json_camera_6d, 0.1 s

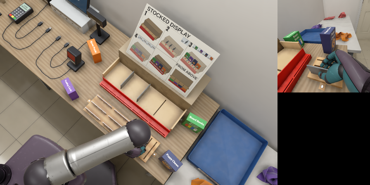R 14 272 1241, 41 -26 88, 77 61 -18, 14, tips 15 32 125, 21 61 126, 4 61 125, -13 62 121, -27 64 109. Base. Camera 1322, 7 -35 -94
{"arm": {"position": [0.014, 0.272, 1.241], "rotation": [0.486, -0.751, -0.446, 0.774, 0.607, -0.180], "gripper": 0.014, "thumb": [0.015, 0.032, 0.125], "index": [0.021, 0.061, 0.126], "middle": [0.004, 0.061, 0.125], "ring": [-0.013, 0.062, 0.121], "little": [-0.027, 0.064, 0.109]}, "base": [0.000, 0.000, 0.000]}

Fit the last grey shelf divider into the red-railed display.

{"arm": {"position": [0.014, 0.272, 1.241], "rotation": [0.487, -0.751, -0.446, 0.774, 0.608, -0.179], "gripper": 0.002, "thumb": [0.015, 0.039, 0.125], "index": [0.021, 0.054, 0.126], "middle": [0.004, 0.056, 0.125], "ring": [-0.013, 0.057, 0.121], "little": [-0.027, 0.058, 0.109]}, "base": [0.000, 0.000, 0.000]}
